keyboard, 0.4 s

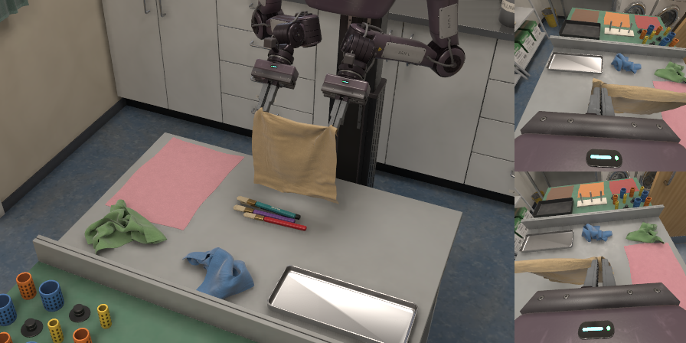R 4 942 1458, -33 62 -71, -91 0 42, 7. L 180 941 1376, -33 62 -72, -91 0 42, 2. Base. Camera 2069, -1 62 78, 100 1 0

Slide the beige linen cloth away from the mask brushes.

R> d1 r22 k3 j1 x1 L> d1 r21 k3 j1 x2
